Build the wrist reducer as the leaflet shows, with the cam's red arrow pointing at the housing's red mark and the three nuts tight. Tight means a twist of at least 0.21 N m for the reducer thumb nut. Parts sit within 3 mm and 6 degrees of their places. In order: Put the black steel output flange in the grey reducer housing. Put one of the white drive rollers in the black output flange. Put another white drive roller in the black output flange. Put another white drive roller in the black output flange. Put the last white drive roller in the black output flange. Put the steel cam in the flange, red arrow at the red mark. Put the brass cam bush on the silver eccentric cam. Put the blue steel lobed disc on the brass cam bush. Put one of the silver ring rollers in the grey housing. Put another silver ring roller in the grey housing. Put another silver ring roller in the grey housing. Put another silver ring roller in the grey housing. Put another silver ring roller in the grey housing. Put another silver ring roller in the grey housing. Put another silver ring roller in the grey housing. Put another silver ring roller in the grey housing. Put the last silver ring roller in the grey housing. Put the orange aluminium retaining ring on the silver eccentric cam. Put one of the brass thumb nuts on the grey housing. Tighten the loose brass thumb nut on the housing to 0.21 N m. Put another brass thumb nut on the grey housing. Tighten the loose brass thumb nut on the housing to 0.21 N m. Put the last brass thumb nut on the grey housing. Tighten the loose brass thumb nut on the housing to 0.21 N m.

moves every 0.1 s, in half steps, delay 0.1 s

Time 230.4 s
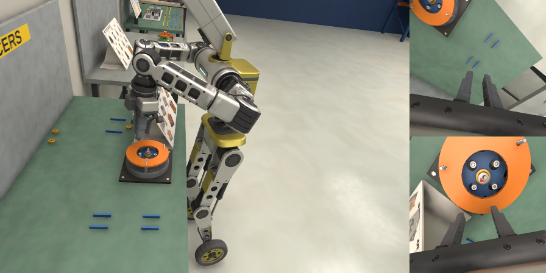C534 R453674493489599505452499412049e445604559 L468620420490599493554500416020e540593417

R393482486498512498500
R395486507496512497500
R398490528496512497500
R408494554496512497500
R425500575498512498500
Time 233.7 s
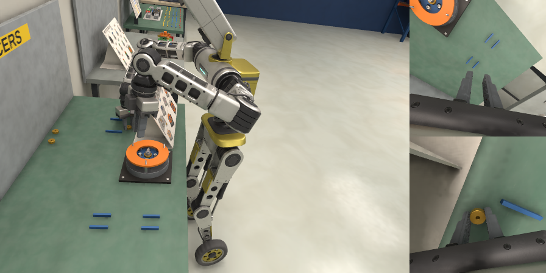C534 R427705549500600500425500434027e438619614 L468620420490599493554500416020e540593417

R500482500
R500454500
R494432489500494500500
R485426471500484500500
R473430453500474500500e488466462
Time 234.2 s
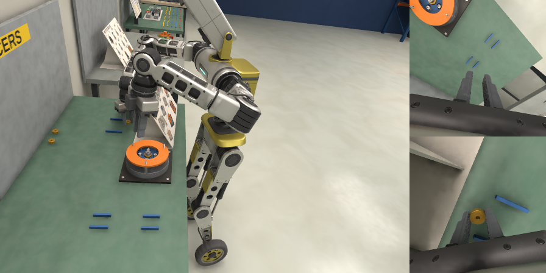C534 R426694547500600500427499432027e438615615 L468620420490599493554500416020e540593417

R467436442502466500500e488466447
R464438437500462500500
R464438435500462500500
R462438435500464500500
R464440435500462500500
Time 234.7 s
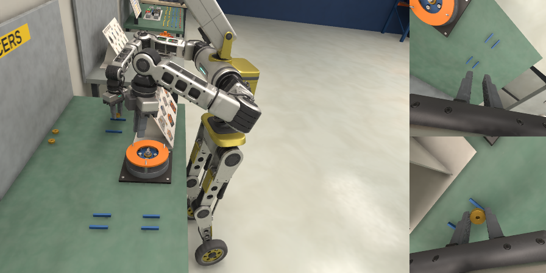C534 R417677531500600500452500412027e436607601 L468620420490599493554500416020e540592417

R472444435500462500500
R484450435500462502500
R499460433500462502500
R511468431500462500500
R528478432500464500500
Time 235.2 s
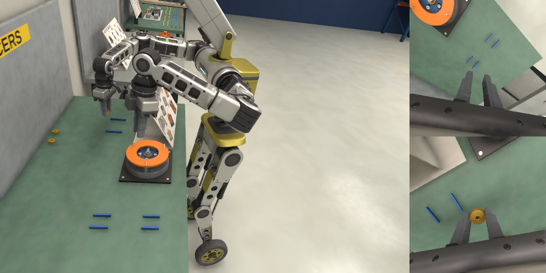C534 R413664514500600500486500401027e436603583 L468620420490599493554500416020e540592417

R544486430498464500500
R556494430498462500500
R562498429500462500500
R564500430500462502500
R566500430500464502500
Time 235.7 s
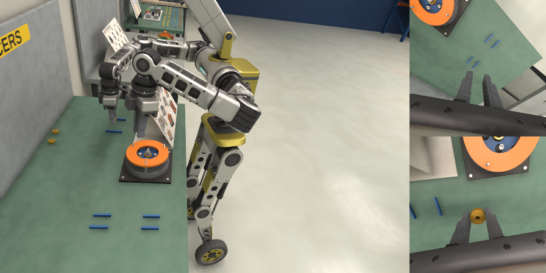C534 R427661495500600500521500402027e441603567 L468620420490599493554500416020e540592417

R567502438498464500500
R569504449498462500500
R569508461500462500500
R573514478500462500500
R576518494500462500500
